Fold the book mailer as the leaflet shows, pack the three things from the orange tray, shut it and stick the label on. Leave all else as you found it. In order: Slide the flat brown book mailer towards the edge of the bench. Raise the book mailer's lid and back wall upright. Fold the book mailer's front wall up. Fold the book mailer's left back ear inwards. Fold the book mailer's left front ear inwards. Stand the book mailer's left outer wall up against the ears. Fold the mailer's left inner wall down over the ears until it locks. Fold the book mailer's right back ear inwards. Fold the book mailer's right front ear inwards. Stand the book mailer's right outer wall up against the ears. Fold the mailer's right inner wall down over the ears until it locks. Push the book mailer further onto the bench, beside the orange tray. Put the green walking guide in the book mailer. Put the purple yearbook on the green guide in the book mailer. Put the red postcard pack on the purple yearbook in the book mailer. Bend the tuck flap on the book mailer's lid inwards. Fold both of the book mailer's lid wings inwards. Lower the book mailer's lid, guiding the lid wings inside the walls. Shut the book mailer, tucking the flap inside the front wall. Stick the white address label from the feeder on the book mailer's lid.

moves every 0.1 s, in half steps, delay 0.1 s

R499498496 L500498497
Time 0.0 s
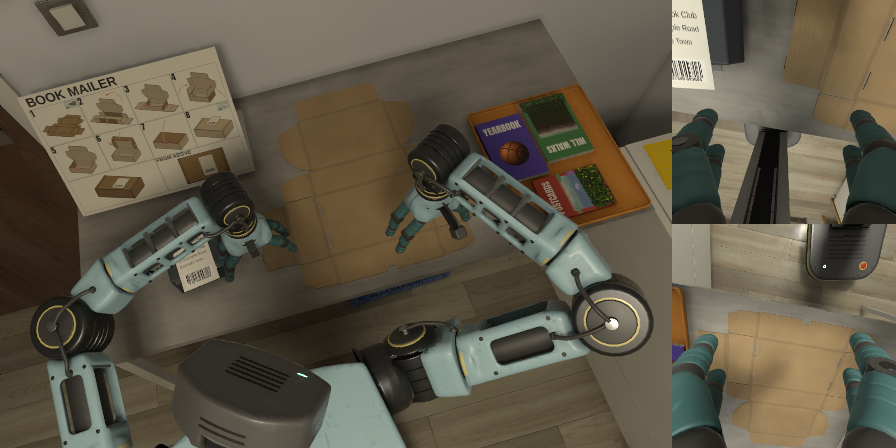C563 R525720359500600500409500458112t519434631i519566631m481566631r481434631e576676302 L445736354500600500591500542112t519566631i519434631m481434631r481566631e385694308

R499494498 L500496497
R499486498e500488503 L499486496e501488502
R499472498e500472503 L497472497e500472500
R499456496e500456500 L497456497e500456500
R499442496e500446500 L497442497e503446500
R499430496e498442501 L499432496e503440500
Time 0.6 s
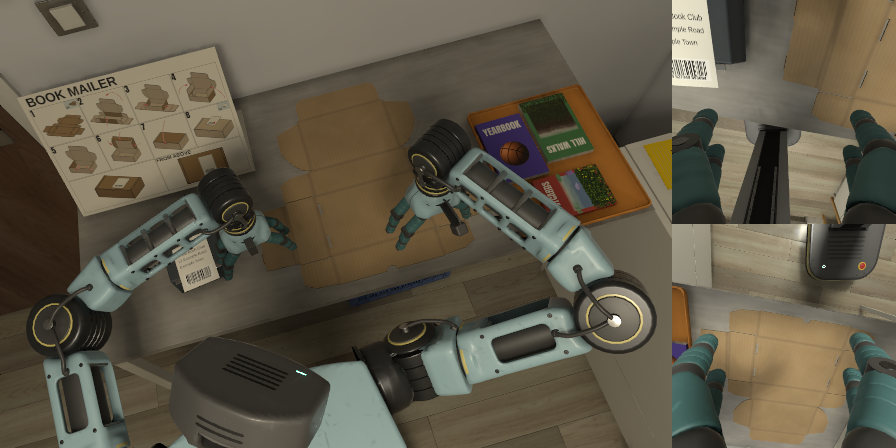C563 R525716359500600500409500458112t519434631i519566631m481566631r481434631e576673303 L445733354500600500591500542112t519566631i519434631m481434631r481566631e385691308

R499432496e500442503 L500432497e503440500
R499434496e500442503 L500434497e503440500
R499440498e500442503 L499438498e503442500
R499444498e500444503 L499444498e501444502
R497444497e500444503 L497446497e501444502
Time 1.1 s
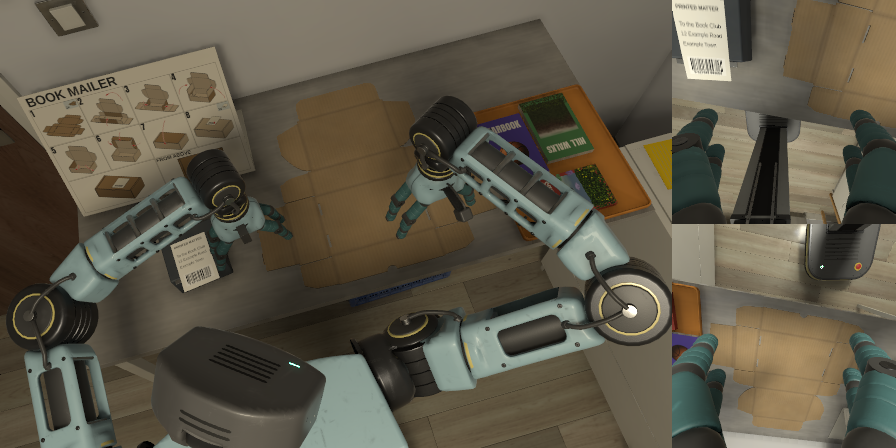C563 R525703359500600500409500458112t519434631i519566631m481566631r481434631e576661303 L445720354500600500591500542112t519566631i519434631m481434631r481566631e385679308

R499444496e501444502 L497446497e500444500
R499442496e500442500 L499442496e500442500
R499442496e500442500 L499440496e501442502
R499440496e498442501 L500440497e503442500
R500444497e500444503 L500444497e501446502
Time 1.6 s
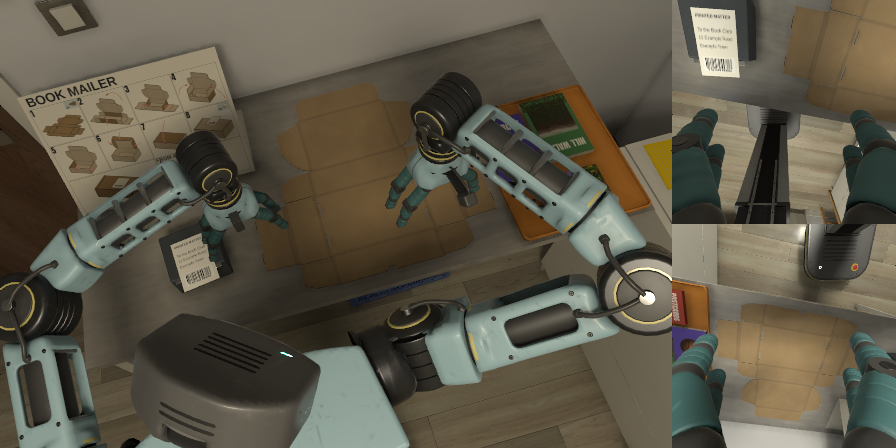C563 R525692359500600500409500458112t519434631i519566631m481566631r481434631e576650302 L445708354500600500591500542112t519566631i519434631m481434631r481566631e385667308

R500446497e501444502 L499446498e501446502
R499452498e501444502 L497452497e498448501
R497462497e501454502 L497464497e498458501
L499478496
hold
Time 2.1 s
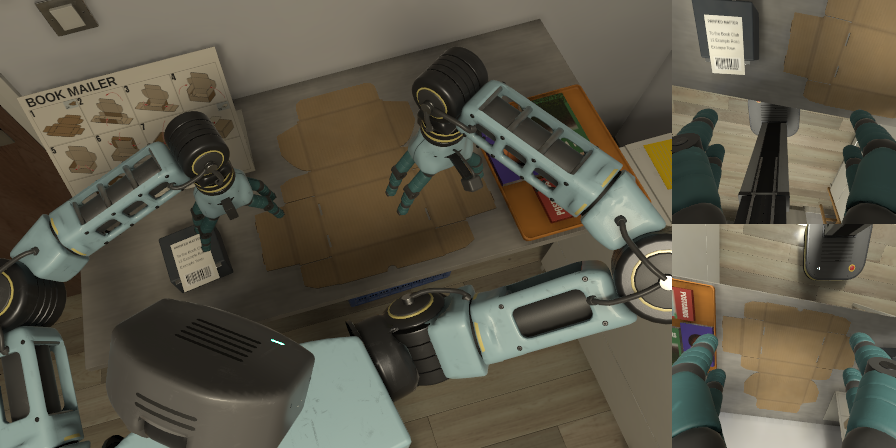C563 R525682359500600500409500458112t519434631i519566631m481566631r481434631e576639302 L445698354500600500591500542112t519566631i519434631m481434631r481566631e385657308

hold
hold
hold
B498495498
B495486493
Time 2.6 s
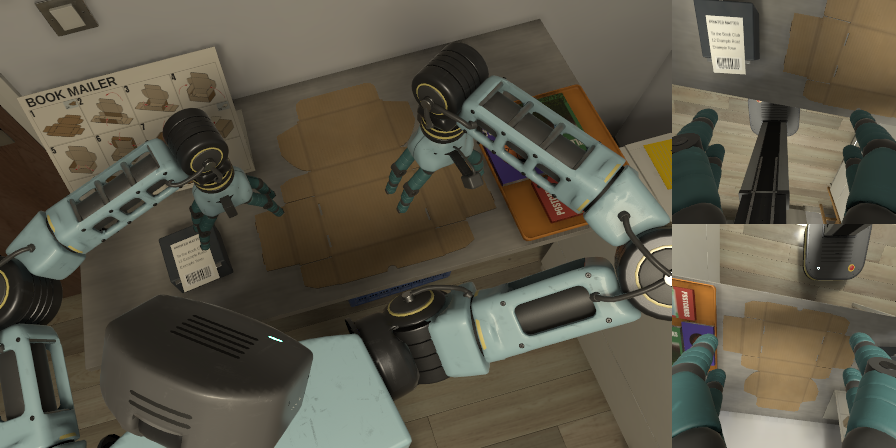C563 R525681359500600500409500458112t519434631i519566631m481566631r481434631e576637303 L445697354500600500591500542112t519566631i519434631m481434631r481566631e385656308

B491475489
B488466485
B485458481
B483453478
B481449477
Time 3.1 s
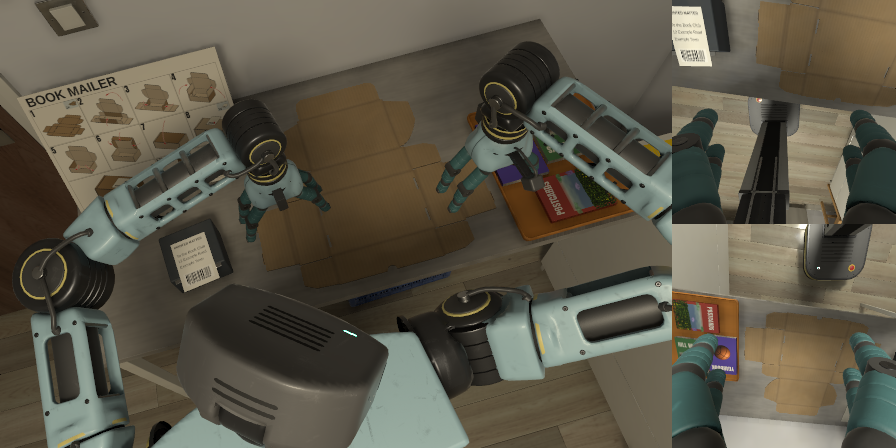C563 R549681357500600500407500463112t519434631i519566631m481566631r481434631e593637298 L468697357500600500593500537112t519566631i519434631m481434631r481566631e403655313

B480447476
B480447476
B482450477
B483454479
B485460481
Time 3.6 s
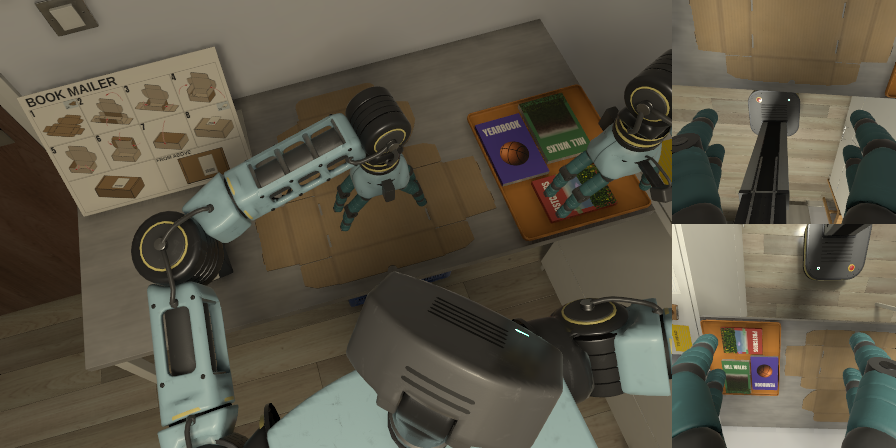C563 R588681351500600500404500471112t519434631i519566631m481566631r481434631e626637289 L508697358500600500596500529112t519566631i519434631m481434631r481566631e438655321

B488468485
B492477489
B496487494
hold
hold
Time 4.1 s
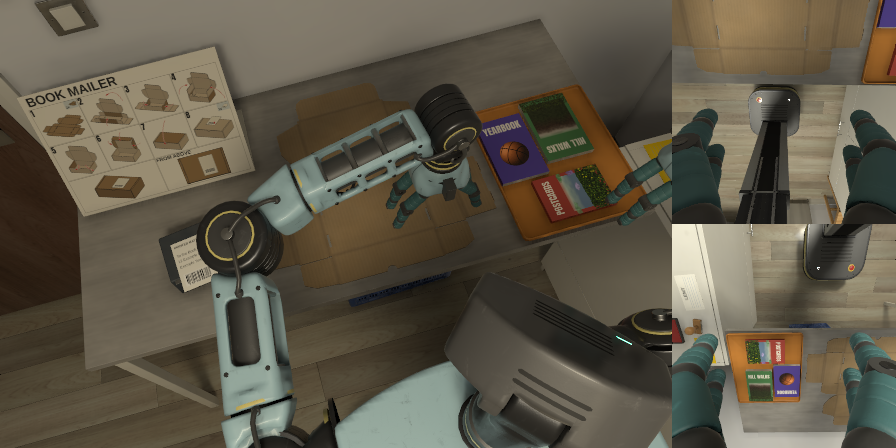C563 R606681347500600500403500475112t519434631i519566631m481566631r481434631e644637283 L526697357500600500597501525112t519566631i519434631m481434631r481566631e457656324

hold
R502498496
hold
hold
hold
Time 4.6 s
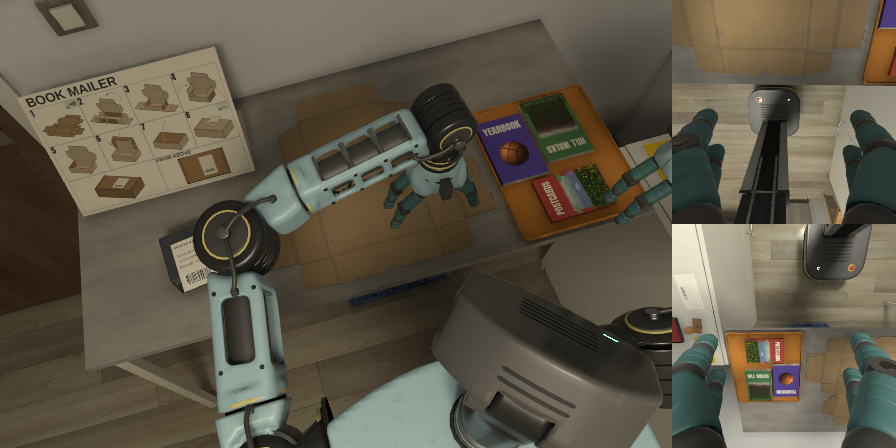C563 R605681347500600500403500475112t519434631i519566631m481566631r481434631e644637283 L525697358500600500597500525112t519566631i519434631m481434631r481566631e458655324

hold
hold
hold
hold
hold
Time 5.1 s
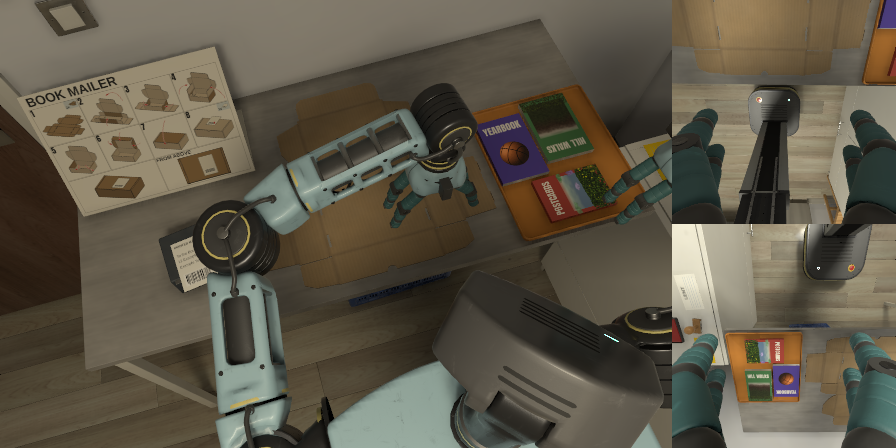C563 R605681347500600500403500475112t519434631i519566631m481566631r481434631e644637283 L525697358500600500597500525112t519566631i519434631m481434631r481566631e458655324

hold
L505502496498502494500
L518506493495504484500e494506499
L537510488490506469500e490514500
L559512483488508453500e486522501
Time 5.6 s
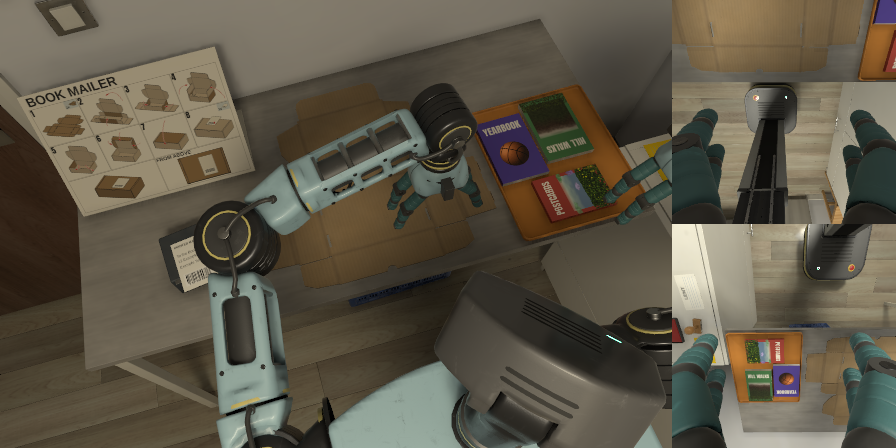C563 R605681347500600500403500475112t519434631i519566631m481566631r481434631e644637283 L527698357504600498597496524112t519566631i519434631m481434631r481566631e457656324

L579508480484508436500e481532502
L596496479481506420500e470540498
L607476486480500405500e466546496
L608452497480490393500e466554496
L600428519480476383500e461562493
